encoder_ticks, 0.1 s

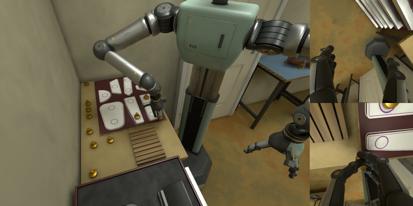R joints 64 44 -108 129 -71 -26 -58, 235 -163 930, -19 5 -98, -65 -75 9, 2, tips 0 -7 144, 23 -1 143, 0 13 147, -23 7 146. L joints 127 75 -135 128 -78 2 -131, 380 383 1115, -1 0 -100, 0 -100 0, 126, tips 0 76 145, 23 -74 147, 0 -74 147, -23 -74 147. Torso joints 921. Base. Camera 866 166 1676, -64 -37 -67, -51 86 2
2775,2546,824,3511,1244,1757,1392,2,0,-7,144,23,-1,143,0,13,147,-23,7,146,3498,2902,513,3502,1161,2074,562,126,0,76,145,23,-74,147,0,-74,147,-23,-74,147,921,0,0,2048

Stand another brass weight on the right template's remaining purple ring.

2756,2662,802,3546,1276,1712,1300,0,0,8,136,23,-3,142,0,2,142,-23,-1,143,3497,2902,513,3501,1161,2074,560,126,0,76,145,23,-74,147,0,-74,147,-23,-74,147,921,0,0,2048
